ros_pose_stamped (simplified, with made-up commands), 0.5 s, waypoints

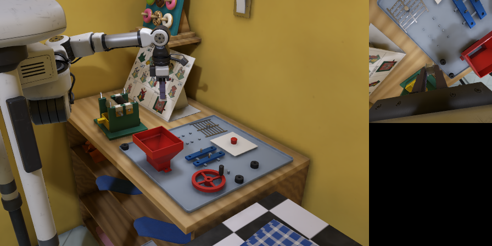R 699 73 187, 1 0 -100, -60 -80 -1, 20. Base. Camera -77 -887 693, 61 65 -46, 73 -68 1
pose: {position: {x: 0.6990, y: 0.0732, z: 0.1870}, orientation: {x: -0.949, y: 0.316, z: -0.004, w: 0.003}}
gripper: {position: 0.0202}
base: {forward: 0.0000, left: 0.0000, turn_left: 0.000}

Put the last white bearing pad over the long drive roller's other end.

pose: {position: {x: 0.6303, y: 0.2636, z: 0.1884}, orientation: {x: -0.988, y: 0.155, z: -0.002, w: 0.002}}
gripper: {position: 0.0002}
base: {forward: 0.0001, left: 0.0000, turn_left: 0.000}
